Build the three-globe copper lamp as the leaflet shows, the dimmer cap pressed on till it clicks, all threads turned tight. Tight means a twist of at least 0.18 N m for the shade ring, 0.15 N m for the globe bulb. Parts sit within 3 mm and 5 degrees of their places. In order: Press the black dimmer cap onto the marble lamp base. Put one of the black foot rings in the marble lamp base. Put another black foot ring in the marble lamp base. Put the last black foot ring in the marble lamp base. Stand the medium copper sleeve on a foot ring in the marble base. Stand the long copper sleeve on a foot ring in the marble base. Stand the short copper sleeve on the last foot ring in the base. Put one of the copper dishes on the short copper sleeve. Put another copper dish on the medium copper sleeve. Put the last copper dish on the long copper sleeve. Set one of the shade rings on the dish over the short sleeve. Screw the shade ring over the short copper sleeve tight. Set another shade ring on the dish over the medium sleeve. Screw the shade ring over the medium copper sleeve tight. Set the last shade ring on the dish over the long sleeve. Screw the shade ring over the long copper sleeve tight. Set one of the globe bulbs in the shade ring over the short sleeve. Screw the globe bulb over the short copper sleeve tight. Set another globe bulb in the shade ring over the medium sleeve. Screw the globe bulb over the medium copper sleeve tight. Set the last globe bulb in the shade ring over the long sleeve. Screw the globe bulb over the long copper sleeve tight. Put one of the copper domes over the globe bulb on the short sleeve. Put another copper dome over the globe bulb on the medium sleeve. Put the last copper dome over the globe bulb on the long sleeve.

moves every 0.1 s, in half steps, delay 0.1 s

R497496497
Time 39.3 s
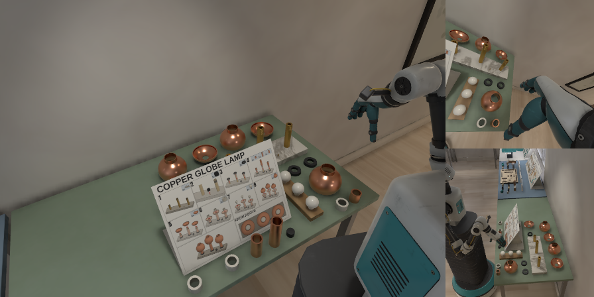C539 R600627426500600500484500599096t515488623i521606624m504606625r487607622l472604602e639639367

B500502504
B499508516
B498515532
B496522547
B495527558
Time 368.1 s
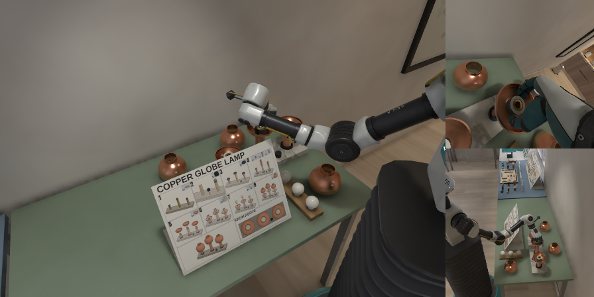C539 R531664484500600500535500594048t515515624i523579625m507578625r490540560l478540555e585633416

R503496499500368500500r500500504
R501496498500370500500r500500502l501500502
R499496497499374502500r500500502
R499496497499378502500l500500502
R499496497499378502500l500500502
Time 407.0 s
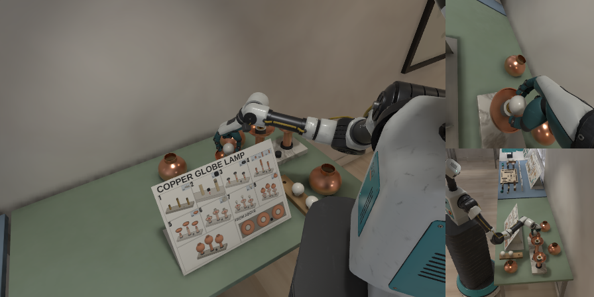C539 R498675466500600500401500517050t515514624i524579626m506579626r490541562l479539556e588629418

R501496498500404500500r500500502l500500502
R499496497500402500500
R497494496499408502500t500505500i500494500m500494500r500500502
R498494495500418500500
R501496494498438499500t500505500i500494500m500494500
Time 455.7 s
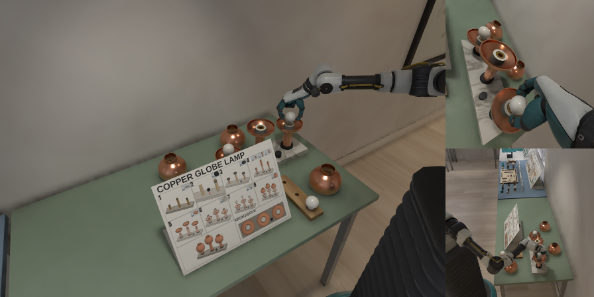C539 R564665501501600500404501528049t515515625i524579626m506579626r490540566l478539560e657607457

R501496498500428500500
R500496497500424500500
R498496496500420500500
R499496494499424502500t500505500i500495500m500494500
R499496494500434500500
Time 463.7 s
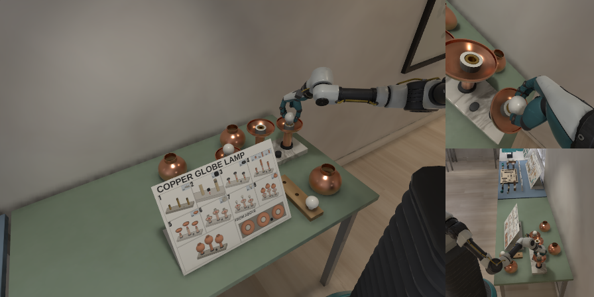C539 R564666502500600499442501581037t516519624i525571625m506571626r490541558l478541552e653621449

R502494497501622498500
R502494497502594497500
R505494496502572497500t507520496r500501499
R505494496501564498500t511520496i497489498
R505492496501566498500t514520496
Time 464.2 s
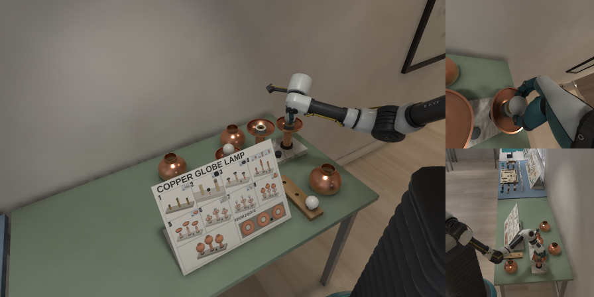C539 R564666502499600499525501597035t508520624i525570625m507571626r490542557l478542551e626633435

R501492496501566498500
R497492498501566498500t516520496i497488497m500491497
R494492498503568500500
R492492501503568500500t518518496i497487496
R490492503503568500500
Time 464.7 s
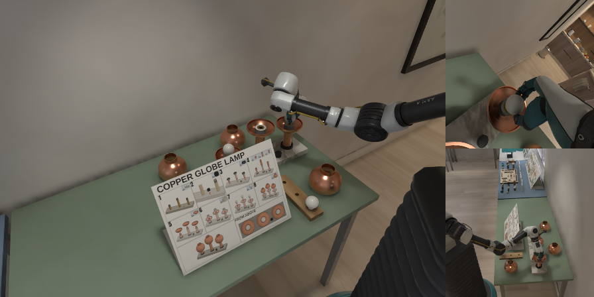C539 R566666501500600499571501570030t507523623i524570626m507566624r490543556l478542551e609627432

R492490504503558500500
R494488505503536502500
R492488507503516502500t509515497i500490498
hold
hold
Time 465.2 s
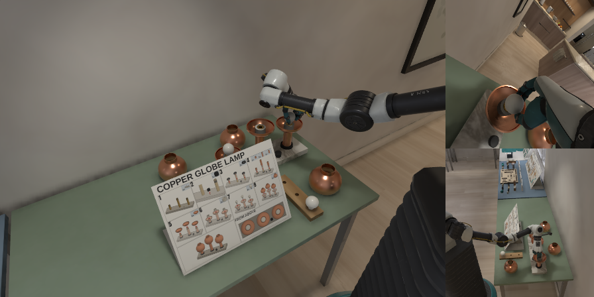C539 R565667500500600499592500540025t506526622i523570625m506564624r490543556l478542551e597617432

Rt510511498i499491498m500496499
Rt505504499i499496499m500498499
Rt500499500i500501500m500501500
Rt501497500i500503500m500503500
R494488508t502495501i500504500m500504500
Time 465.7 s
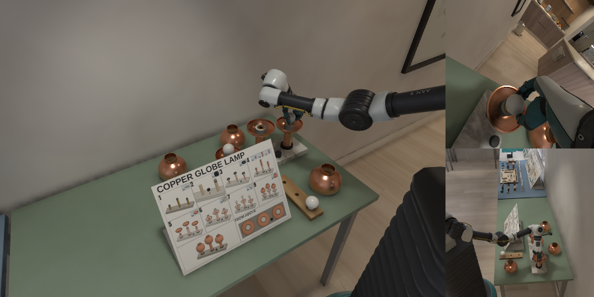C539 R565667501500600499592500538029t502525622i523572626m506566624r490543556l478542551e597617432

Rt507487502i500512500m501515500r500500503l501498502
Rt511486502i500512500m501516500r500499504l500499503
Rt512489501i500506500m500514500r500497504l501498505
Rt506497500m500503500r500498505l500499504
Rt502501500i500498500r500499505l500500502
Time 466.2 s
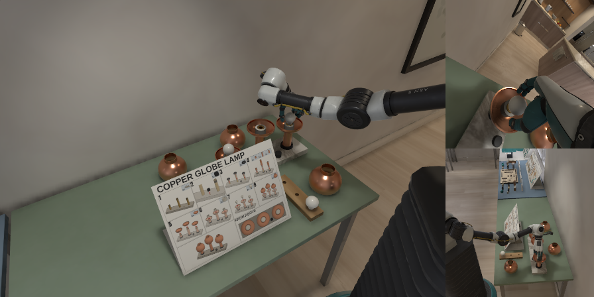C539 R564666502500600500592500538060t515509624i523584626m507585625r490540560l478540555e596616433

Rm500497500l500500502
Rr500500502
R502494497500498500500t500501500r500500502l500500502
R501486498500482500500
R502474497500462500500l501500501
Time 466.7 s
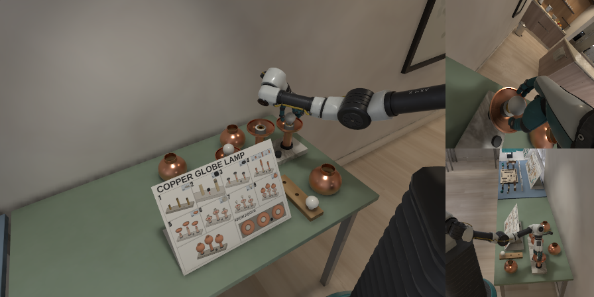C539 R564666502500600500592500540056t515511624i523582626m507583625r490540566l478540558e596616433

R504466498500440500500l501499501
R504462498500424500500
R504464498502418501500
R502464497500424500500
R500464497500438500500t500499500i500501500m500501500
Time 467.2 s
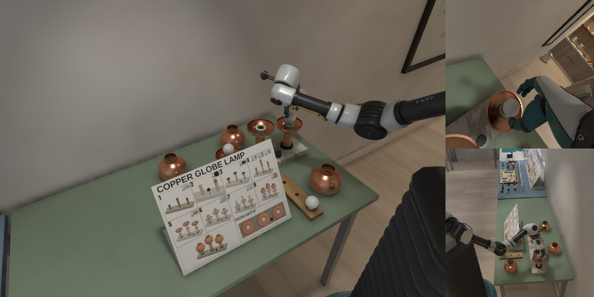C539 R564658502500600500556500583056t515511624i523582626m507583625r490540566l479539560e612628434

R498470496500462500500
R500476490500480500500
R501480478499480502500
R501478461499468502500
R503478438500448500500
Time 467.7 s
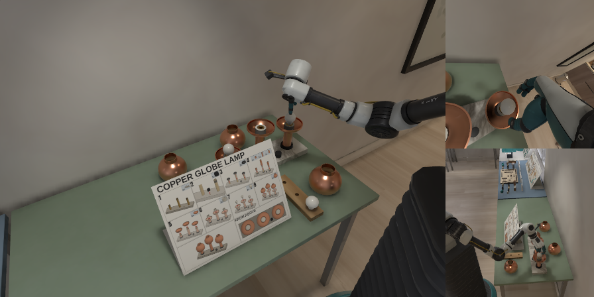C539 R564653500500600500529500596058t515511624i523583626m507583625r490540566l479539560e622630437

R504480416500432500500
R506490398500422500500
R506504388499418502500
R506526378499416502500
R505544372497416500500
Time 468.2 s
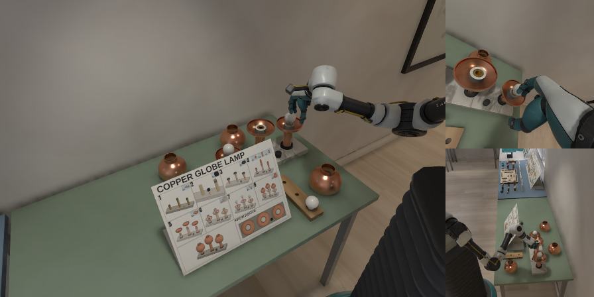C539 R565651478500600501470499595058t515510624i523583626m507583625r490540566l479539560e644633439

R506560368497418500500
R504566369497420500500
R506572370499420502500
R509574373499420502500
R512576372499418502500
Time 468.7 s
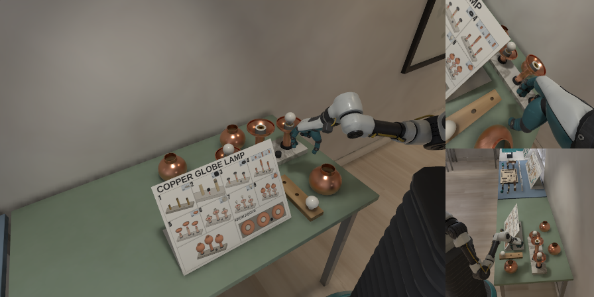C539 R567666447500600501416500554058t515510624i523583626m507583625r490540566l479539560e664639429

R512574375497418500500
R510566385497422500500
R509558400499432502500
R506544425499448502500
R505532446497464500500
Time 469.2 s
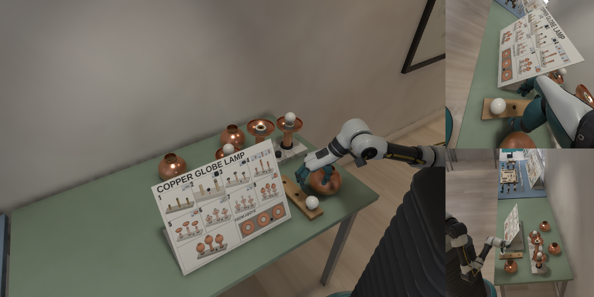C539 R570682419500600500400500494058t515511624i523583626m507583625r490540566l479539560e671647408

R500524473498482499500
R500522490
R498514499
R498506499500500500500
hold
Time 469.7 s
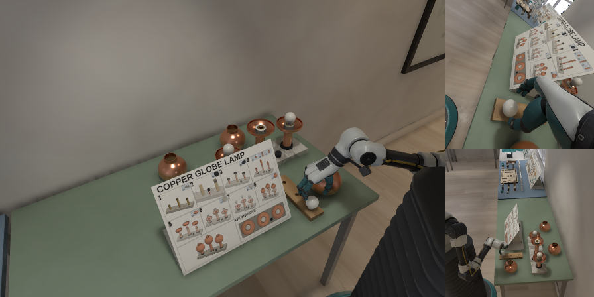C539 R571688415500600500402500482058t515511624i523583626m507583625r490540566l479539560e670649402

hold
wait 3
R496500499
R494500501
hold
hold
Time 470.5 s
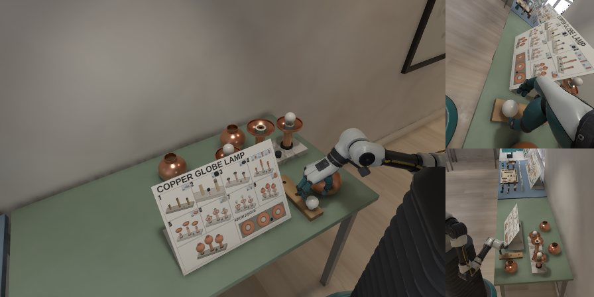C539 R570688415500600500402500482058t515511624i523583626m507583625r490540566l479539560e670649402

hold
R498508499
R498518499
R498532499
R498538499
R500538497
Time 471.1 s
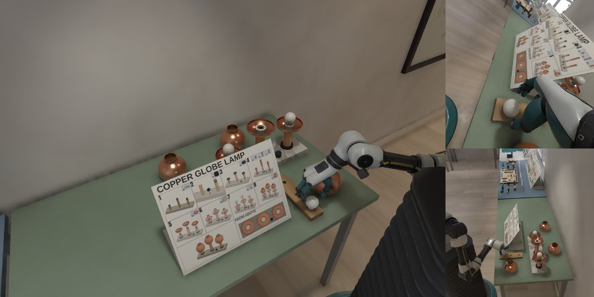C539 R570692415500600500402500482058t515511624i523583626m507583625r490540566l479539560e670649401

R498528496t500506500i500495500m500495500
R500516497
R498506499m500495500
Rt500504500i500495500m500495500
Rt500504500i500495500m500495500
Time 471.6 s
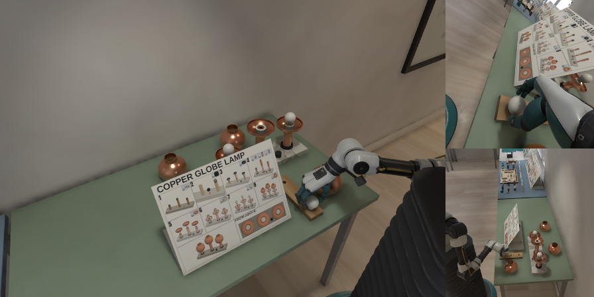C539 R570698415500600500402500482048t515516624i523579626m507579625r490540566l479539560e669650398

R498498499i500495500m500496500
Rt500504500i500494500m500496500
Rt500499500i500494500m500501500
Rt500503500i500499500m500499500
Rt500509499i500497499m500497499r500500498l500501498
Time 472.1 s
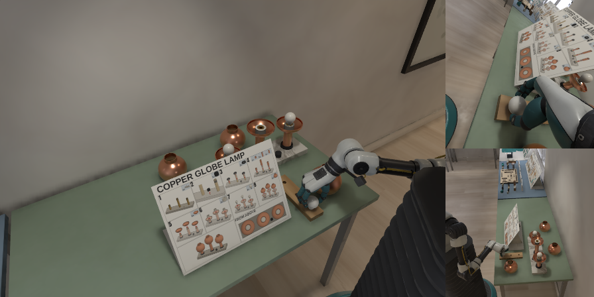C539 R570699415500600500402500482040t515518624i524572626m507574625r490540566l479539560e669650398

Rt501515498i499496499m500494499r500500497l501500497
Rt501510498m500496499l501500497
R498492499t501511498i499493499m500494499r500500497l501500497
R498480499r500500497
R498470499r500500497l500500498
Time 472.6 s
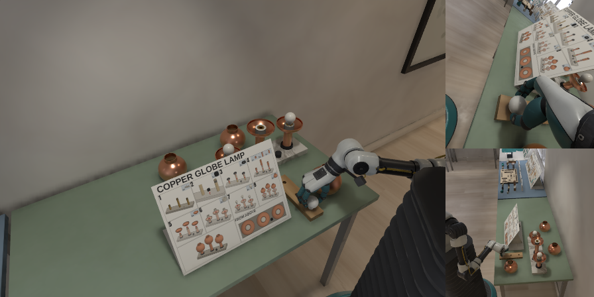C539 R570698415500600500402500482038t515520624i523572626m507573625r490540563l479539556e669650398

R496466499r500500497l500500498
R491464508500496500500t501512498l500500498
R483462523500492500500r500501497l500501498
R472452544500486500500m499494498
R459436562500482500500t501513498i499493498l500501499
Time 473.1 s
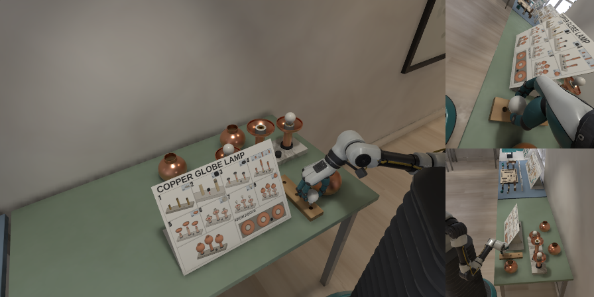C539 R569691417500600500402500480038t515520624i524572626m507573625r491540559l479540553e669648405

R453422574500480500500i499492498m500493498r499501499l500501499
R449410579500478500500t501514497
R450404582500480500500r499501499l500501499
R450400582500480500500t502515497r500501499
R448400584500482500500
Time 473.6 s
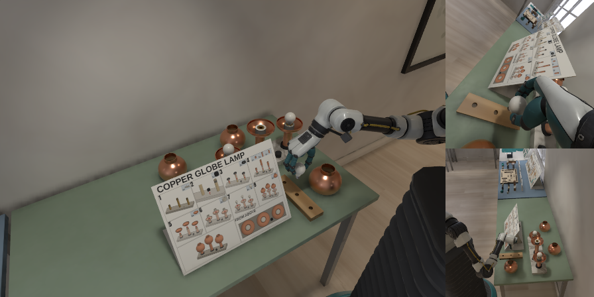C539 R558672435500600500407500464037t515520624i524571625m507573625r490541557l478541551e658634436

R448402584500484500500
R448406588500486500500
R445414591500488500500
R443430595
R441452598502500501500
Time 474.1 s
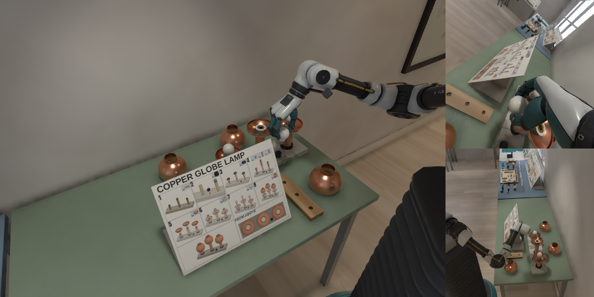C539 R546649457500600500413500452037t516520624i524571625m507572625r490542556l478542551e639621449

R442476596502506501500
R446500590502510501500
R456514570501512498500
R471518546503510500500
R485518524503506500500
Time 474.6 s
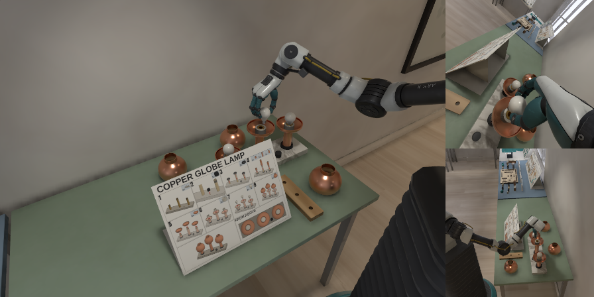C539 R532645480500600499411499455037t516520624i524572625m507572625r490542556l478542551e614615446

R497520510
R502516501
R502508497502502501500
hold
hold
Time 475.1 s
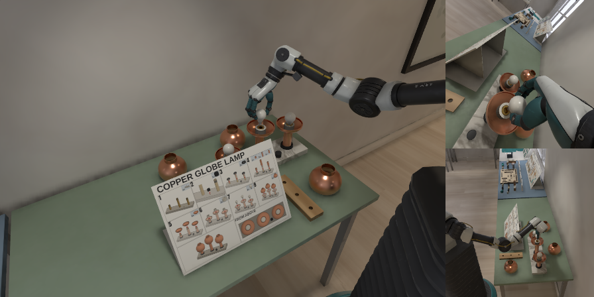C539 R530649484500600500409500458037t516520624i524572625m507572625r490542556l478542551e610614445

hold
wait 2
R505494496
hold
R505494496
hold
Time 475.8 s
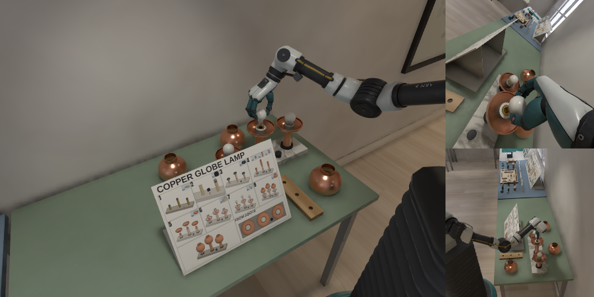C539 R530649484500600500409500458037t516520624i524572625m507572625r490542556l478542551e610614445

Rt500515497r500501499
hold
R502500497t501520496i499490498m500491498
R504506498501498498500t501522495i499489498m499490497
R504512498501494498500t502522495
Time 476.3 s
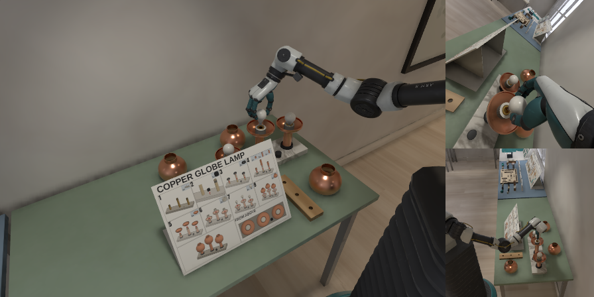C539 R530650484500600500409500458037t515520624i524571625m507572625r490543556l478542551e611614445

R502514497501484498500
R502516497500476500500m500490497
R502512497500474500500
R502510497500480500500
hold
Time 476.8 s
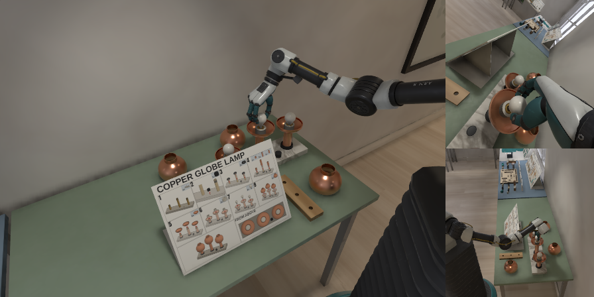C539 R531654484501600500417501444036t515520624i524571626m506572625r490543556l478542551e606611444

R501500496502496501500
hold
hold
R501500498500520500500
R501500498501542498500
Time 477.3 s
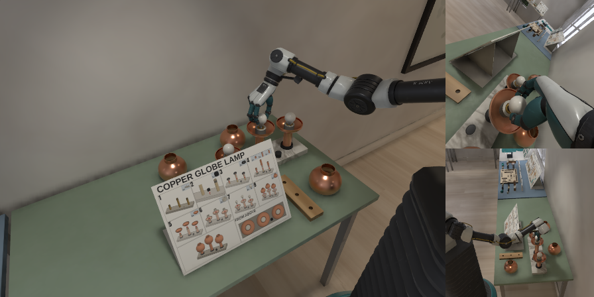C539 R531654484500600501418500442036t516520624i524571625m506571625r490543556l478542551e604610443

R501500498500568500500
R501500498500586500500
R501500498500596500500
R501500498502600501500
R500500497502602501500
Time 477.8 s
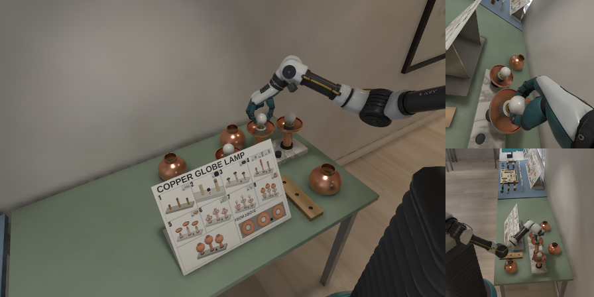C539 R531654484501600500400501502036t516520624i524571625m506571625r490543556l478542551e618622443

R501500498502610501500
R501500498500618500500
R501500498502626501500
R501500498503630500500
R503500500501630498500
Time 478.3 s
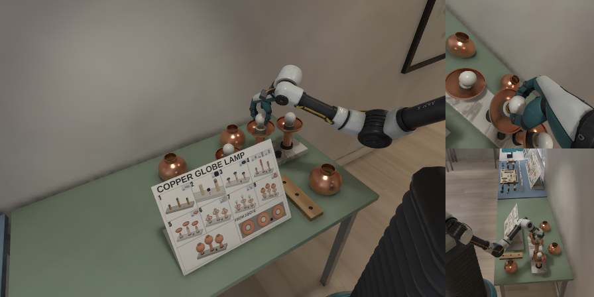C539 R531654484500600500444500583036t515520624i524571625m506572625r490543556l478542551e613632429

R503500500501630498500
R504500498503618500500
R502500497504604498500
R504500498501592498500
R505500496501580498500
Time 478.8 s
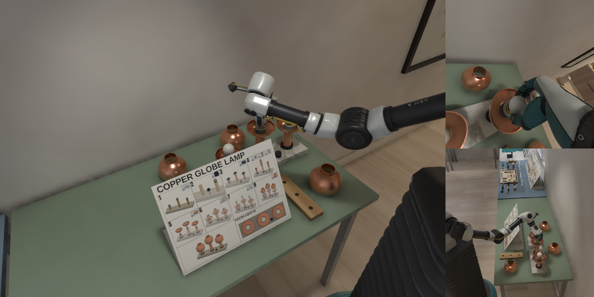C539 R531655484500600500537500593036t515520624i524571625m506572625r490543556l478542551e590623418

R505500496500566500500t502520495i498491498m500492498
R504500495500540500500t501509498i499496499m500496499
R504498495500516500500t500499500i500501500m500501500
R502498497502488501500t500497500i500502500m500502500
R502498497502466501500t500496500i500504500m500504500
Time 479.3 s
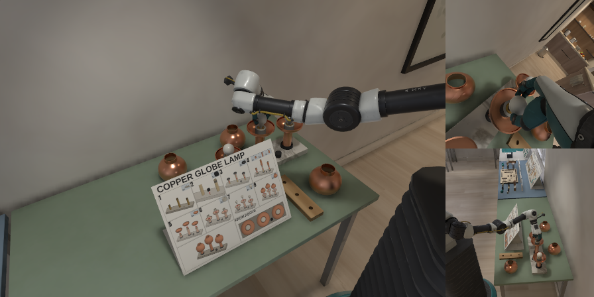C539 R531655484501600500569500573039t515519624i524572626m506573625r490543556l478542551e579606418

R504498498500444500500t500495500i500507500m500506500r500498502l500499501
R504496498500426500500t500497500m500504500r500498506l501498506
R502496497500414500500i500503500r500499505l500499504
R501494498500400500500r500499503l500499503
R501494498500386500500r500500504l500500502
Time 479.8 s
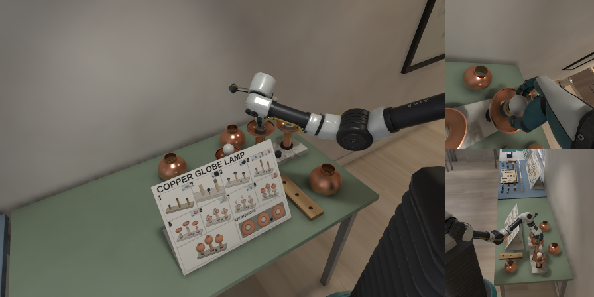C539 R531655484501600500519500598049t514514624i524579626m506579625r490541561l478540555e592624418

R501494498500376500500
R501494498500372500500r500501503l500500502
R500494497499374502500r500500502l500500502
R501494496499374502500
R501494496499382502500
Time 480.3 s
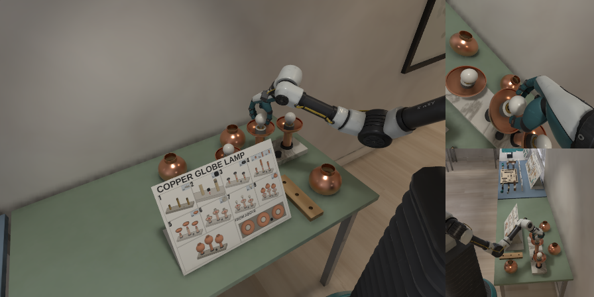C539 R531655484501600501425500566050t514514624i524579626m506579625r490541565l478540558e614632429

R501494498497392500500l501500501
R500494497497398500500
R500494497497400500500l500499501
R501494498497404500500
R501492498497416500500t501505500i500495500m500496500
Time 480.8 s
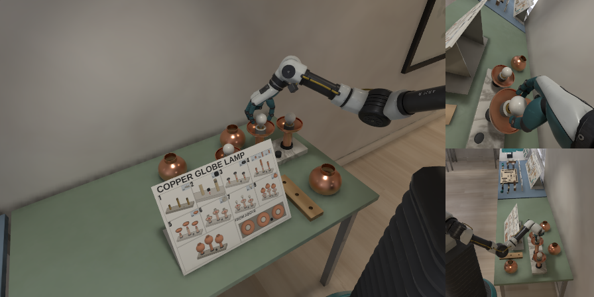C539 R531655484501600501402502482050t514514624i524579626m506579625r490540566l479539560e617622443

R502492497497430500500
R502494494499452502500t500505500i500494500m500496500
R502494494t500499500i500494500m500496500
R502494497500504500500i500494500m500496500
R504494498500528500500i500494500m500496500
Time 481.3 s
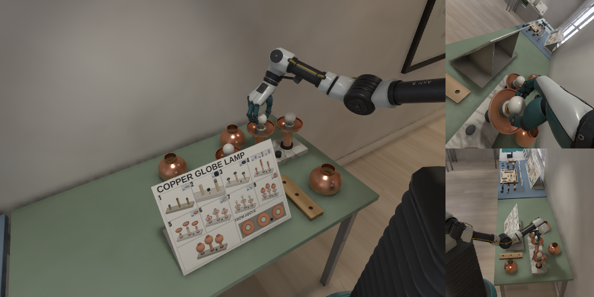C539 R530654484500600500418500442041t515516624i524572626m506573625r490540566l478539560e604610444

R503496500500554500500i500500499m500496500
R504496498500576500500t500506500i499496499m500499500
R503496500502590501500t501514498i498493498m500496498r500500498l501501498
R504496498502598501500t502521496i498488497m500492497r500500497
R502496497502600501500t502521496i498486497m500490497l501501497
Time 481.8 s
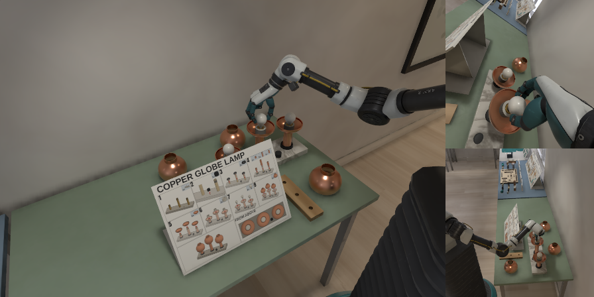C539 R531654484501600501400501494038t515518624i524571625m506571625r490540565l479539559e617621443

R501496498500604500500i498485497m500488497r500500497
R501496498500612500500t502520496r500500497l500500498
R502496497500622500500l500500498
R502496497503626500500t502521495m499490496r500500497l500500498
R502498497501628498500
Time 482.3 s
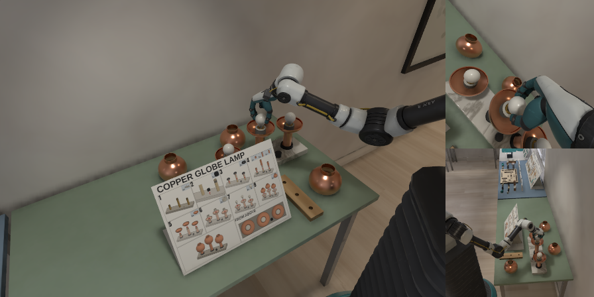C539 R531654484500600500436500577036t515518624i524570626m506570625r491540560l479540555e615632431

R502498497501630498500r499501497l500501498
R504496495501626498500
R504496495501610498500
R504496495500596497500t503522496r500501499l500501498
R504496495500584497500
